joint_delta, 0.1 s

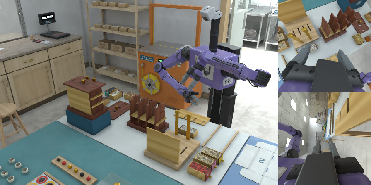R joints 42 50 77 131 -106 22 25, 255 75 75, 21 98 1, 24 -4 -97, 28. L joints 120 68 88 130 61 93 -159, 468 187 313, 57 -16 -81, -28 -96 0, 94. Torso joints 715. Base. Camera 1497 1310 1009, -46 -77 -44, -85 53 -3

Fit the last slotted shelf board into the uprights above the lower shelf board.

R370470528480494634340500 L500500500500500500500501 B500500500
